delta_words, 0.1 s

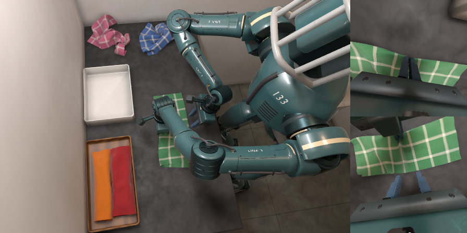R 133 1008 449, -36 93 -5, -15 0 99, 40. L 6 1049 424, -1 100 0, -10 0 99, 4. Camera 1063, 5 91 42, 100 -6 0

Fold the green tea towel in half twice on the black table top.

R right 0 L up 1 close 4
